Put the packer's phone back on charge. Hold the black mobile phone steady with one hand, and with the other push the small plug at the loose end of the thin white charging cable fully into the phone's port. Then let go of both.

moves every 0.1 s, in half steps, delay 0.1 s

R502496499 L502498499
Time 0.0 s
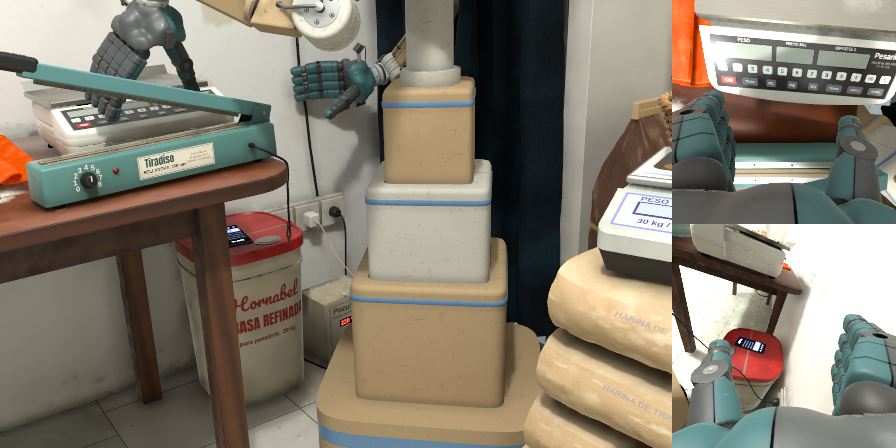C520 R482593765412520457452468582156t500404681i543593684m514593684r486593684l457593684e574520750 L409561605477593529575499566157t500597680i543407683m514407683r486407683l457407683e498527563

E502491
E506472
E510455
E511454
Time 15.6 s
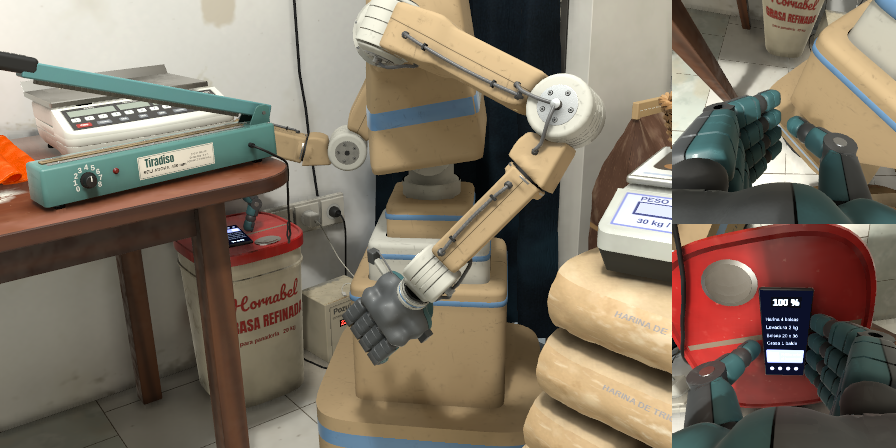C520 R423668713500600500410500456069t500451680i543546683m514546683r486546683l457546683e503617711 L515676570467572561579486560007t500518680i543485683m514485683r486485683l457485683e588564530

Rt500504500i500499500m500499500r500499500l500499500
R502498499500502500500t500499500i500499500m500499500r500499500l500499500
R502498499500508500500
R502498496500516500500t500496500
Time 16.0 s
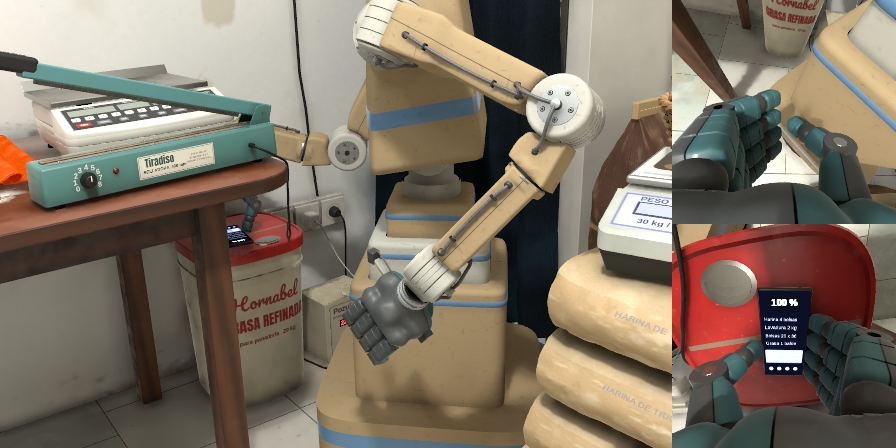C520 R423668713500600500409500458064t500455680i543545683m514545683r486545683l457545683e503617711 L515676570467572561579486560007t500518680i543485683m514485683r486485683l457485683e588564530

R502498496500524500500
R504496495500528500500
R502496493500532500500
R502498493500534500500t500500501
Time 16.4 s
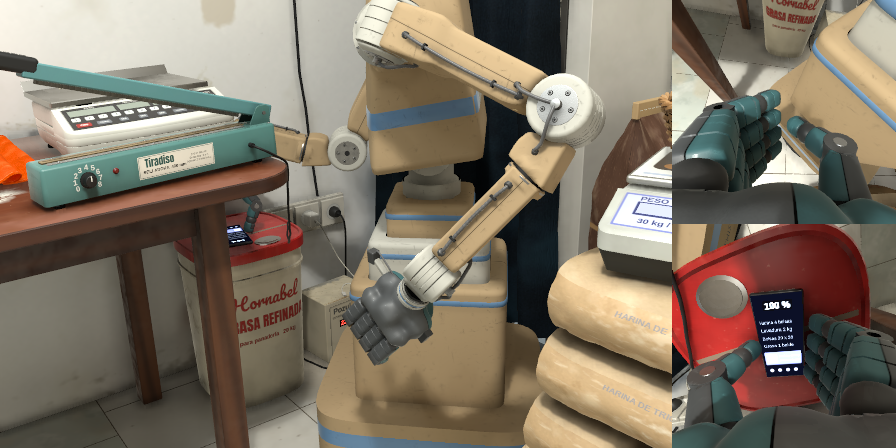C520 R423668712501600500403501475067t500452680i543545683m514545683r486545683l457545683e503617710 L515676570467572561579486560007t500518680i543485683m514485683r486485683l457485683e588564530

R502498493500536500500l500499500
R504498495500536500500t500502500
R502500493500536503500t500505500i500498500m500498500r500498500l500498500
R502500493500536503500
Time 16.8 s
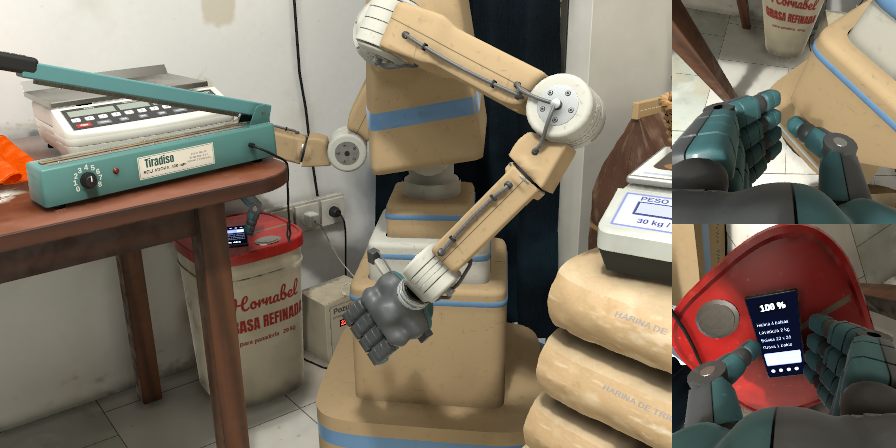C520 R423668710501600500400501502067t500452680i543545683m514545683r486545683l457545683e503617709 L515676570467572561579486560007t500518680i543485683m514485683r486485683l457485683e588564530

R504500492500536500500
R504500492500534500500t500505499i500498500m500498500r500498500l500498500
R504500492498534501500t500505499i500497500m500497500r500497500l500497500
R504500492498536501500t500504499i500498500m500498500r500498500l500498500
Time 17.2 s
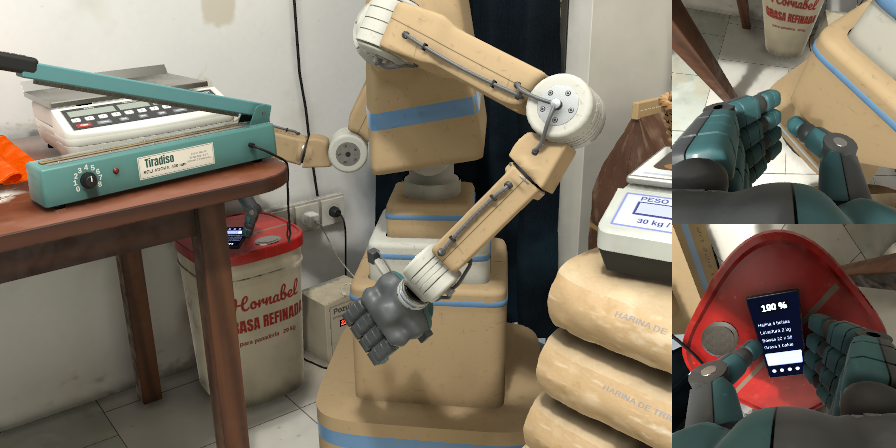C520 R424668709500600500404500528064t500454680i543544683m514544683r486544683l457544683e503617707 L515676570467572561579486560007t500518680i543485683m514485683r486485683l457485683e588564530

R504500495500532500500t500502500i500499500m500499500r500499500l500499500
R504500495500530500500t500501500
R504500495498524501500
R504500495498518501500t500500501
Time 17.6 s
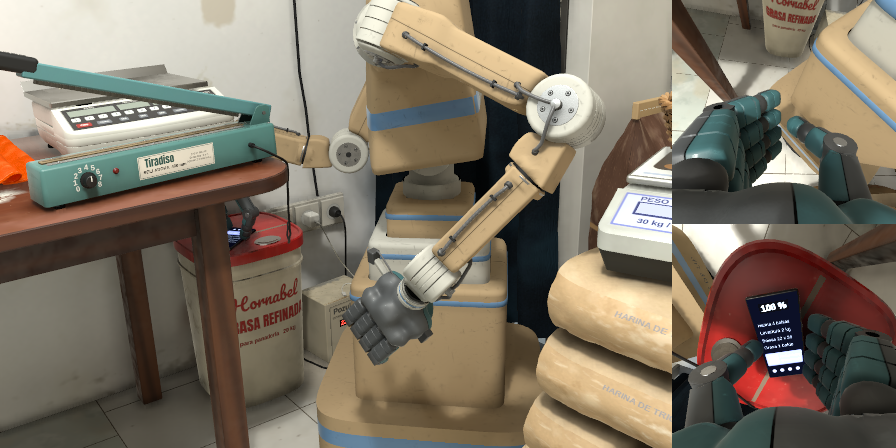C520 R424668707500600500414500550063t500455680i543543683m514543683r486543683l457543683e503617705 L515676570467572561579486560007t500518680i543485683m514485683r486485683l457485683e588564530

R503500498500514500500
R502502499500510500500t500499500
R502502499497506500500
hold
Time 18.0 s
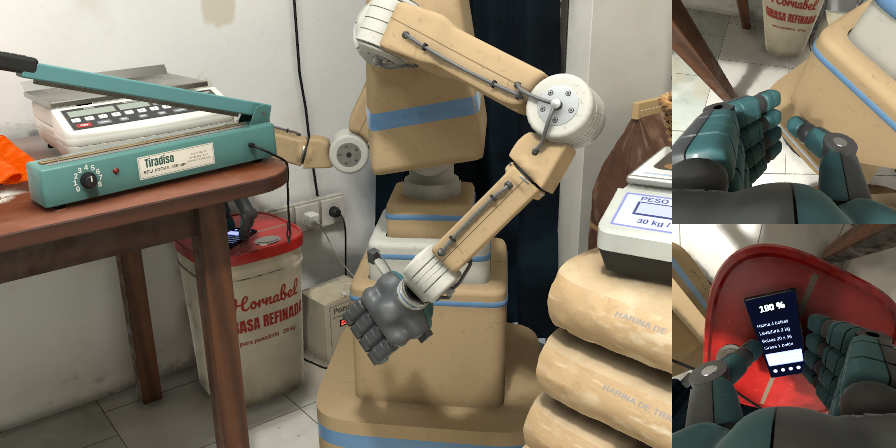C520 R424668707500600501419500558063t500454680i543543683m514543683r486543683l457543683e503617705 L515676570467572561579486560007t500518680i543485683m514485683r486485683l457485683e588564530

Ri500501500m500501500r500501500
Rl500501500
hold
R506502501498494501500t500499500i500501500m500501500r500501500l500501500
R508502501498488501500t500497500i500502500m500502500r500502500l500502500
R507502502499486498500t500496500i500503500m500503500r500503500l500503500
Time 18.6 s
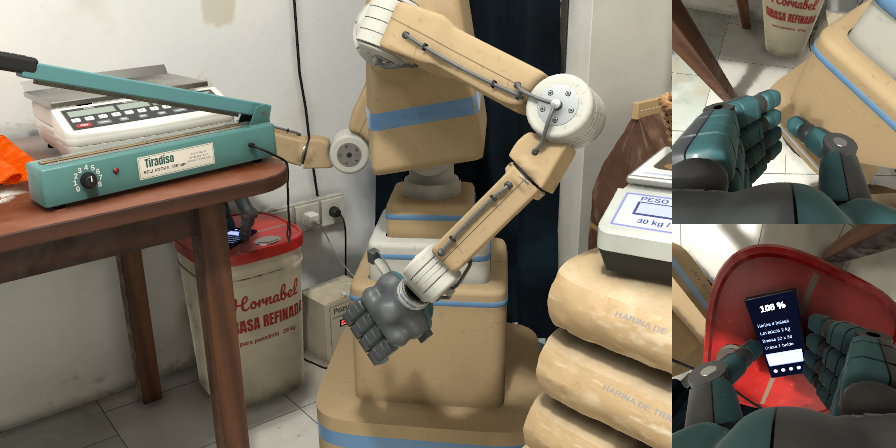C520 R424668707500600500417500556064t500454680i543544683m514544683r486544683l457544683e504618705 L515676570467572561579486560007t500518680i543485683m514485683r486485683l457485683e588564530

R505504504499488498500t500497500i500502500m500502500r500502500l500502500
R501504504498496501500l500502500
R500502503498504501500
R500500500499510498500
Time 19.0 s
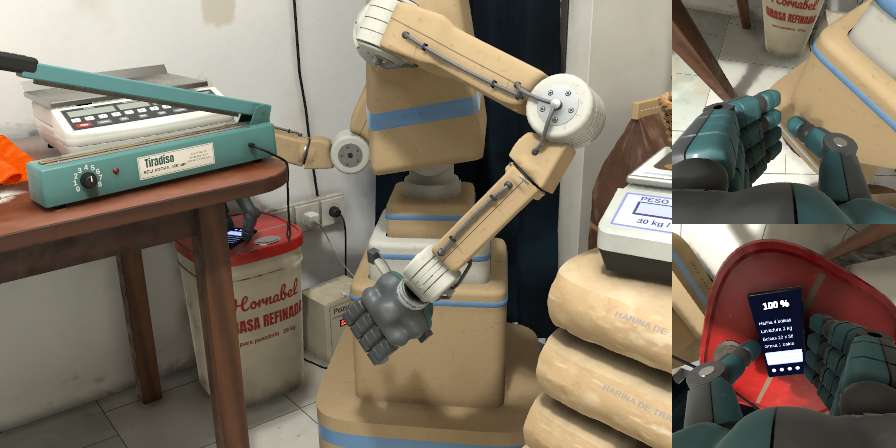C520 R424668707500600501415500553069t500451680i543546683m514546683r486546683l457546683e504618705 L515676570467572561579486560007t500518680i543485683m514485683r486485683l457485683e588564530

R499500498499512498500
R497500500497512500500
R497500500498514501500t500501500
R500500500498512501500t500501501l500500501
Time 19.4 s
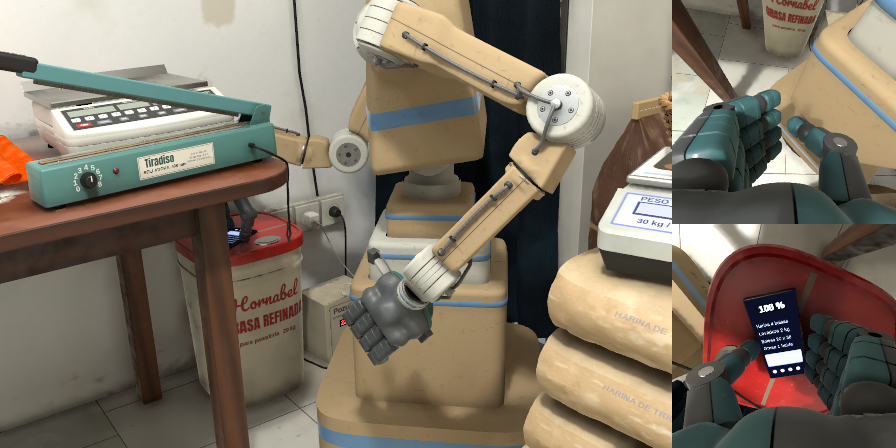C520 R424668707501600500420500560070t500450680i543546683m514546683r486546683l457546683e503617705 L515676570467572561579486560007t500518680i543485683m514485683r486485683l457485683e588564530

R499500498498508501500
R500500500498506501500
R500500500500504500500i500499500m500499500r500499500l500499501
Rt500502501
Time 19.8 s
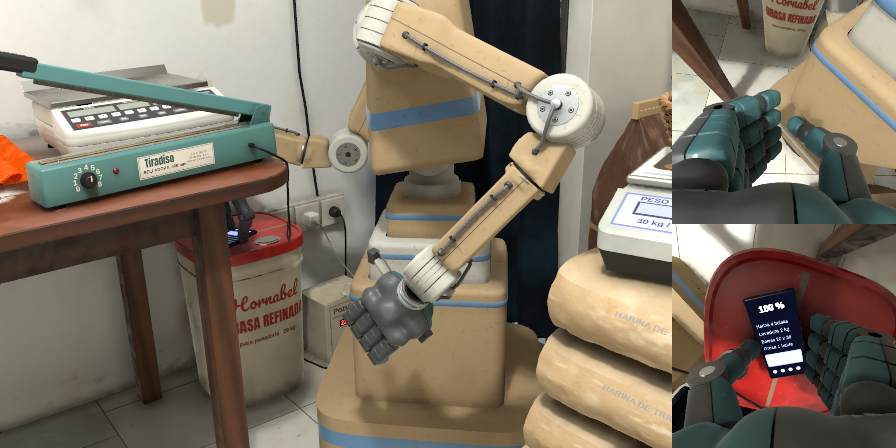C520 R423668707500600500424500565071t500450681i543547683m514547683r486547683l457547683e503617705 L515676570467572561579486560007t500518680i543485683m514485683r486485683l457485683e588564530

Rt500502500
hold
Rl500499501
R502502499498502501500l500498501
R502502499498508501500t500502500
R503502500498514501500
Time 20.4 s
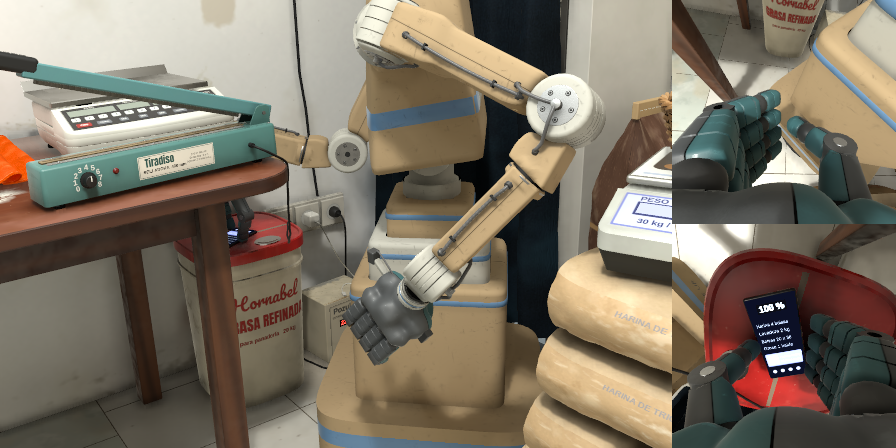C520 R423668707500600500425500566070t500451681i543547684m514547684r486547684l457547684e503617705 L515676570467572561579486560007t500518680i543485683m514485683r486485683l457485683e588564530

R501502502500516500500
R501502502500516500500t500499500i500503500m500503500r500503500l500501501
R503500500t500498500l500502501
R503498500i500502500m500502500r500502500
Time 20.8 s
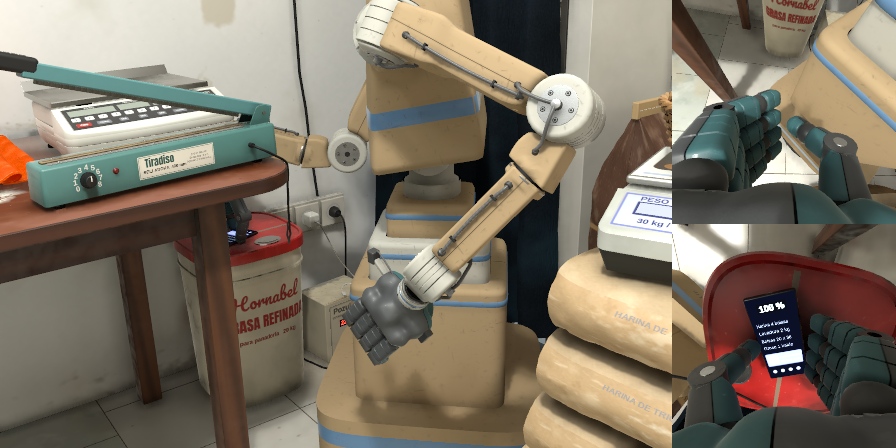C520 R423668707501600501432500573070t500451681i543547684m514547684r486547684l457547684e502617705 L515676570467572561579486560007t500518680i543485683m514485683r486485683l457485683e588564530

R503496500t500495500i500503500m500503500r500503500l500503501
R503492500l500503501
R503484500l500503500
R500474500
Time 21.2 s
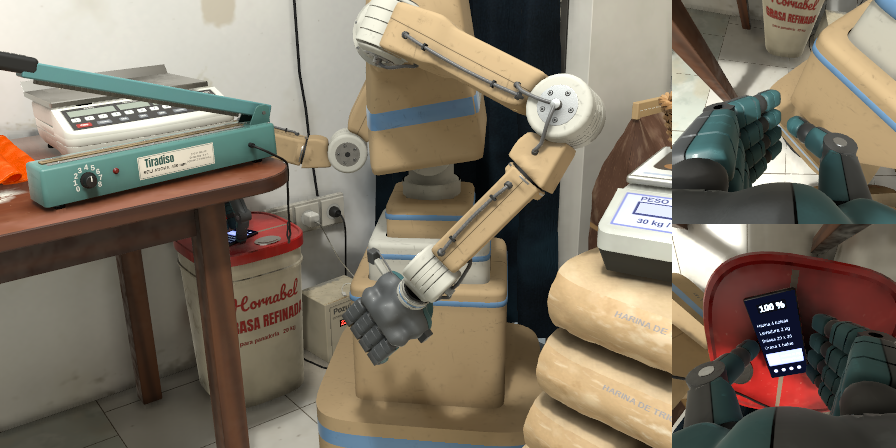C520 R423668707501600500433500574076t500448681i543550684m514550684r486550684l457550684e503617705 L515676570467572561579486560007t500518680i543485683m514485683r486485683l457485683e588564530

R500464500t500499500l500501500
R502460503t500503500i500497500m500497500r500497500l500497500
R513474520498498501500t500508500i500491500m500491500r500491500l500491500
R528492541500494503500t500512500i500488500m500488500r500488500l500488500
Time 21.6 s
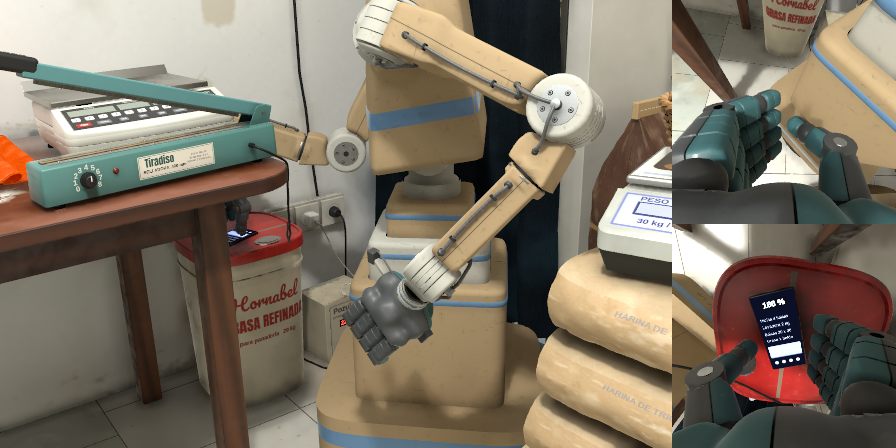C520 R423661707500600500433500574078t500446681i543551684m514551684r486551684l457551684e502617705 L515676570467572561579486560007t500518680i543485683m514485683r486485683l457485683e588564530

R544500559502490506500t500512500i500488500m500488500r500488500l500488500
R555496566502486509500t500512500i500487500m500487500r500487500l500487500
R564492569503482508500t500512500i500487500m500487500r500487500l500487500
R573488571505478506500t500513500i500489500m500489500r500489500l500489500
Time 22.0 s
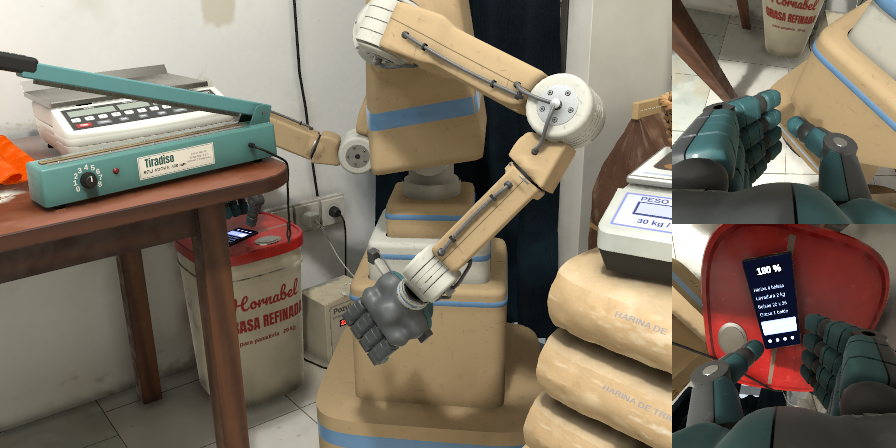C520 R432660718495600501428496569055t500457681i543537684m514537684r486537684l457537684e511620714 L515676570467572561579486560007t500518680i543485683m514485683r486485683l457485683e588564530

R579486563506476505500t500507500i500494500m500494500r500494500l500494500
R585484557508474504500t500506500i500496500m500496500r500496500l500496500
R589488549508472501500t500503499i500498499m500498499r500498499l500498499
R594494545508472497500t500508498i500496499m500496499r500496499l500496499
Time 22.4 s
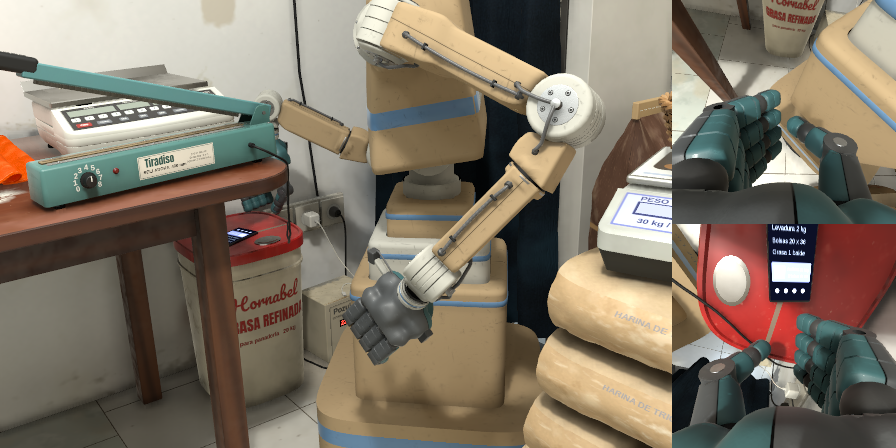C520 R448657732489599504417489554035t500467681i543527684m514527684r486527684l457527684e530623726 L515676570467572561579486560007t500518680i543485683m514485683r486485683l457485683e588564530

R596506538507474492500t500502499i500499499m500499499r500499499l500499499
R594516532507476490500t500506499i500498500m500498500r500498500l500498500
R592526529506482485500t500500501i500501500m500501500r500501500l500501500
R592536529506486481500
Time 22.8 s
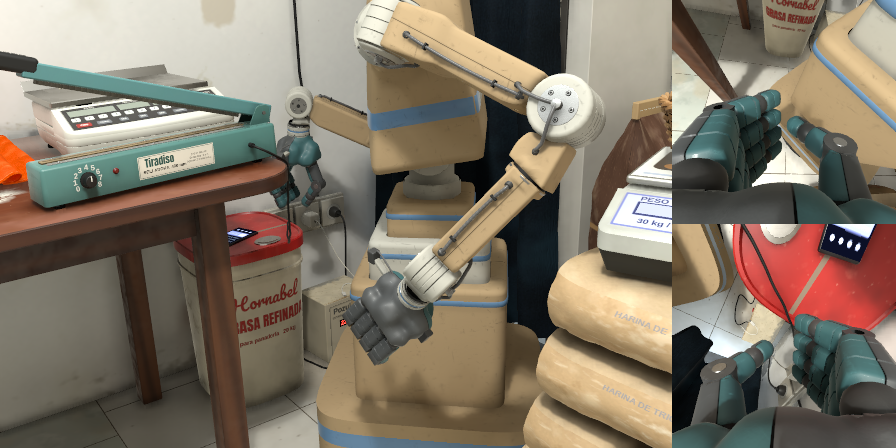C520 R469658740491599508407489536028t500471680i543525683m514525683r486525683l457525683e550621736 L515676570467572561579486560007t500518680i543485683m514485683r486485683l457485683e588564530

R583548528503488480500
R578560527500490480500
R565570524497486482500
R550580520495482486500
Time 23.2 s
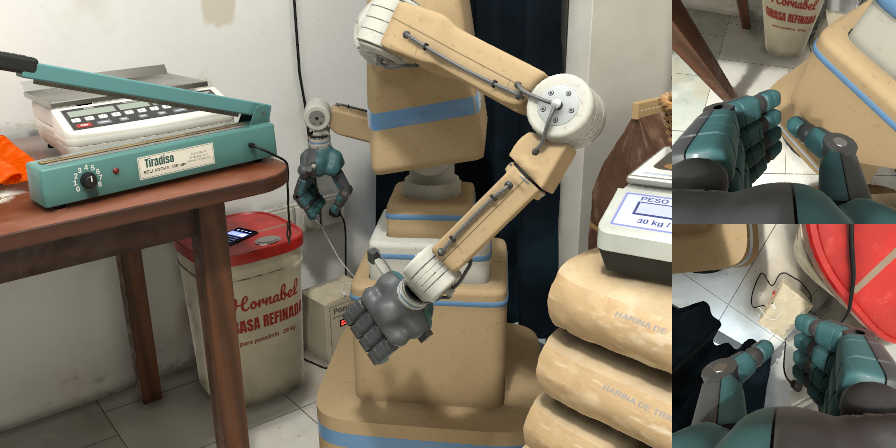C520 R487668746504599510403501526029t500471681i543526683m514526683r486526683l457526683e564618738 L515676570467572561579486560007t500518680i543485683m514485683r486485683l457485683e588564530

R535590516494478492500
R520596513492474499500
R506598505491472504500
R497596502490472507500
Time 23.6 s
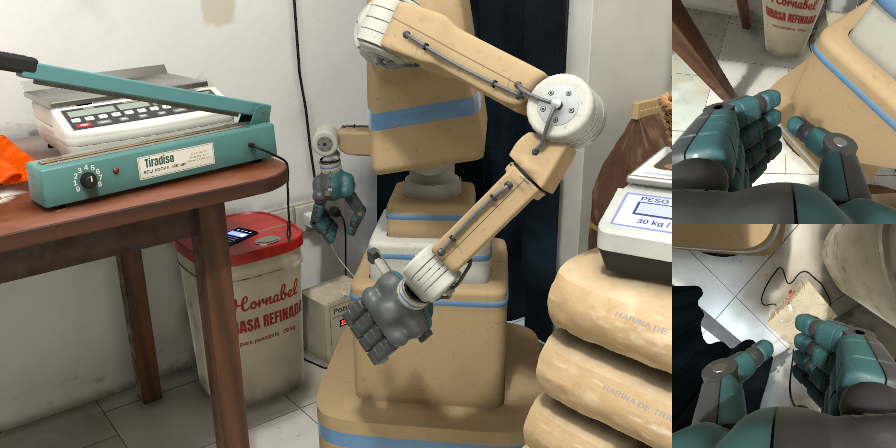C520 R495688750510599506401509510030t500470681i543526683m514526683r486526683l457526683e569617735 L515676570467572561579486560007t500518680i543485683m514485683r486485683l457485683e587564530

R494588499493474508500
R498580497494476509500
R499566496496480508500
R502552496498484507500
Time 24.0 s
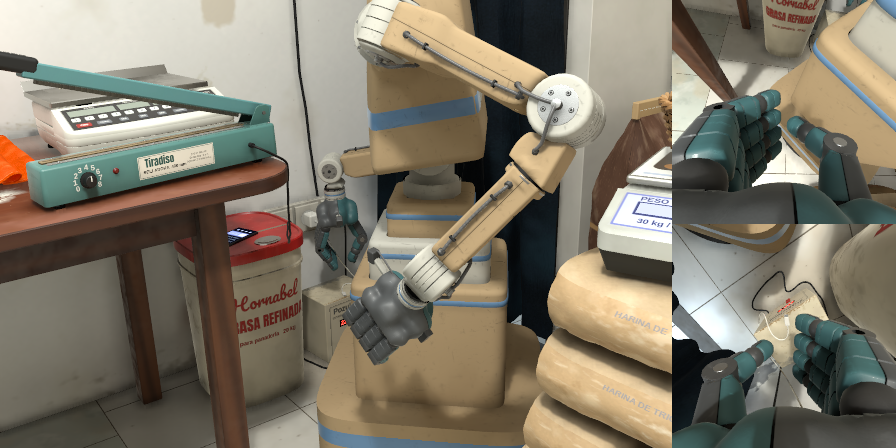C520 R495708750505600501401505490030t500471681i543526683m514526683r486526683l457526683e568619731 L515676570467572561579486560007t500518680i543485683m514485683r486485683l457485683e587564530

R502534496498488507500
R505524496498492504500
R502510499
R500502500
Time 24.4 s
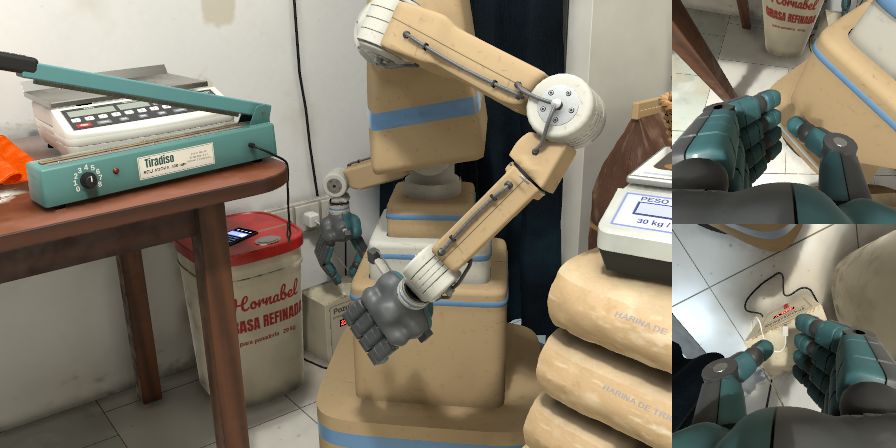C520 R495718749501600499402501480030t500470681i543526683m514526683r486526683l457526683e567620729 L515676570467572561579486560007t500518680i543485683m514485683r486485683l457485683e587564530

hold
hold
hold
hold
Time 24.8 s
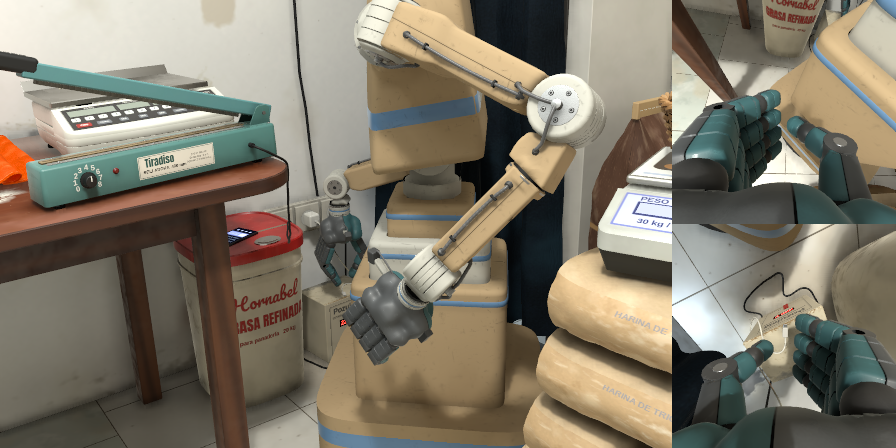C520 R495718749501600500402501480030t500470681i543526683m514526683r486526683l457526683e567620729 L515676570467572561579486560007t500518680i543485683m514485683r486485683l457485683e587564530

R499496498
hold
hold
hold
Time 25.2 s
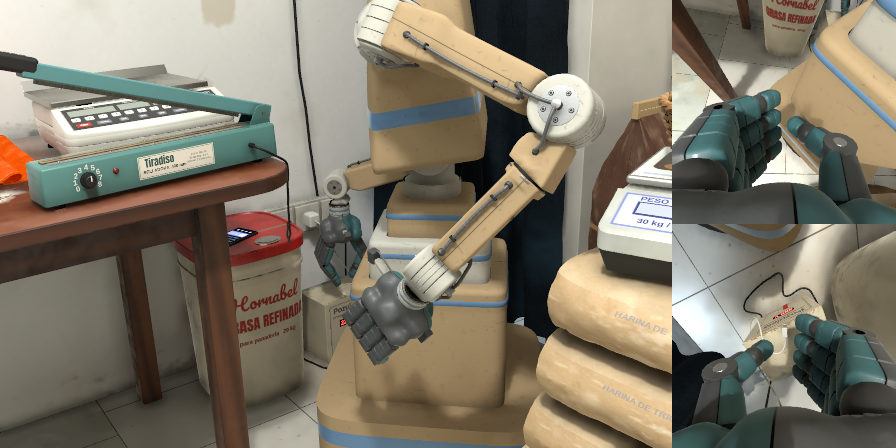C520 R495718749501600500402501480030t500470681i543526683m514526683r486526683l457526683e567620729 L515676570467572561579486560007t500518680i543485683m514485683r486485683l457485683e587564530

hold
hold
R500516500t500502499i500499500m500499500r500499500l500499500
R499532498t500504499
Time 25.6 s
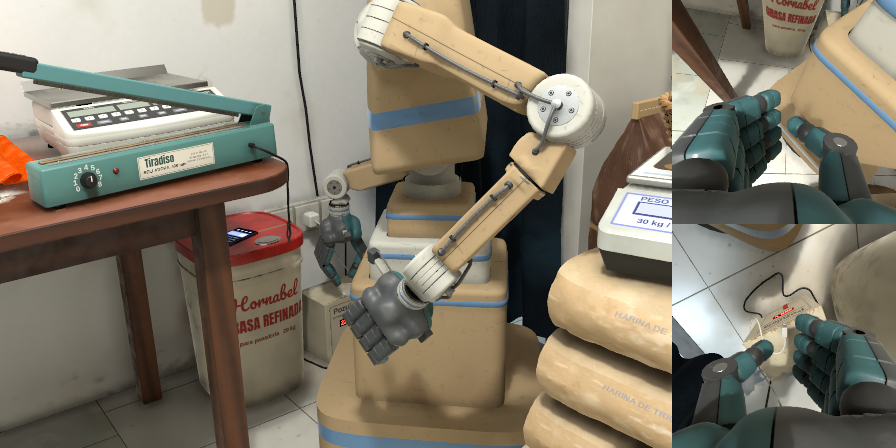C520 R495718749501600500402501480030t500470681i543526683m514526683r486526683l457526683e567620729 L515676570467572561579486560007t500518680i543485683m514485683r486485683l457485683e587564530

R500538497500498500500t500502499
R499534498t500504499
R500528500t500508498i500498500m500498500r500498500l500498500
R500518500t500510497i500496499m500496499r500496499l500496499
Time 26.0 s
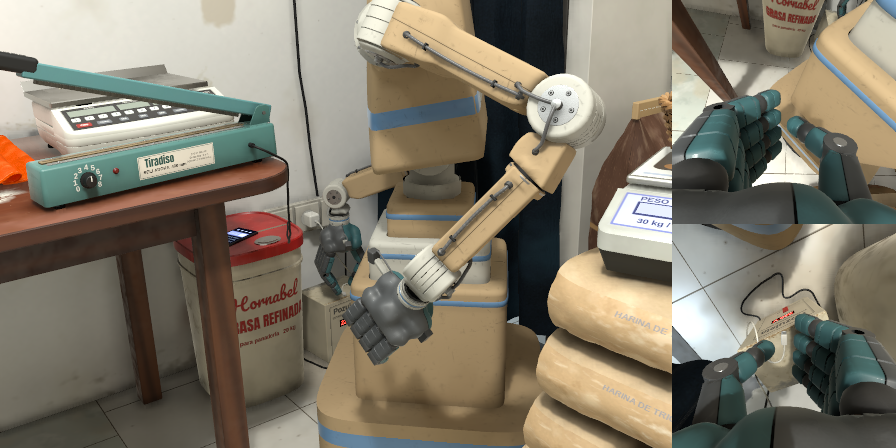C520 R495726748501600499402501479027t500473680i543525683m514525683r486525683l457525683e563622728 L515676570467572561579486560007t500518680i543485683m514485683r486485683l457485683e587564530

Rt500498500i500500501m500500501r500500501l500500501
R502500499t500496501
Rt500494502i500502501m500502501r500502501l500502501
hold
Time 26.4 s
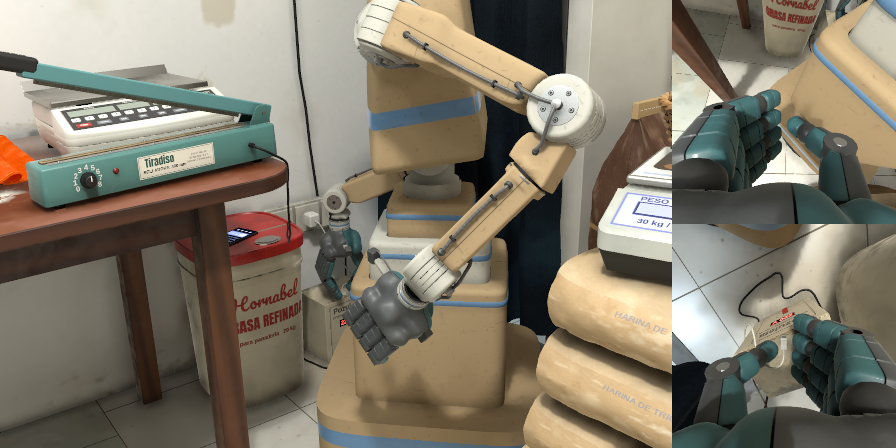C520 R495729748501600500402501479022t500476679i543524684m514524684r486524684l457524684e561622727 L515676570467572561579486560007t500518680i543485683m514485683r486485683l457485683e587564530

hold
R500500500
R500502500
R500504500
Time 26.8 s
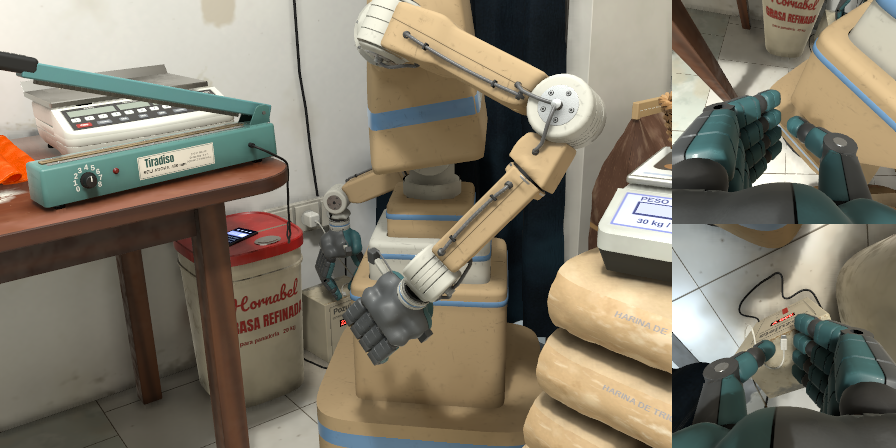C520 R495729748501600500402501479026t500473680i543525684m514525684r486525684l457525684e561622727 L515676570467572561579486560007t500518680i543485683m514485683r486485683l457485683e587564530

hold
R500502500
R500502500
R501502502
